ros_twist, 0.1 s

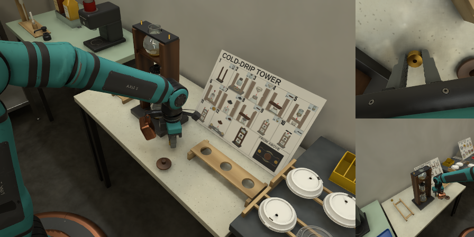R 595 -211 16, 0 0 -100, -75 -66 0, 25. Base. Camera -48 -600 804, 65 37 -67, 50 -87 0

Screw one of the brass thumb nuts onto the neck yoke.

twist: {linear: {x: 0.004, y: 0.003, z: -0.002}, angular: {x: 0.01, y: 0.00, z: -0.02}}
gripper: {position: 0.000}
cmd_vel: {linear: {x: 0.000, y: 0.000}, angular: {z: 0.00}}
